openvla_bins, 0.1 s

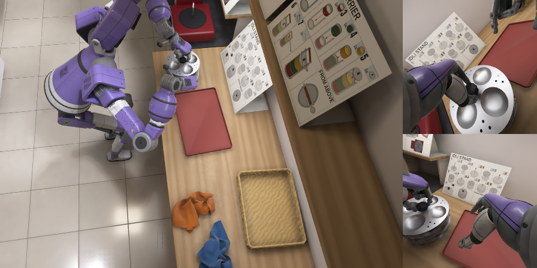R -74 -250 1627, -18 4 98, 96 -21 18, 52, tips 14 1 125, 15 92 126, 6 44 74, -10 40 66. L -98 -399 1741, -7 43 90, -97 -23 3, 15, tips 16 -26 124, 15 -67 125, 7 -43 69, -10 -40 61. Base. Camera 1551, 7 -43 -90

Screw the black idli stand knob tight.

128 128 128 128 128 128 137 128 128 128 128 128 128 128 128 128 128 128 128 128 128 128 125 144 160 0 128 128 128 128 128 128 128 128 127 128 128 127 128 128 128
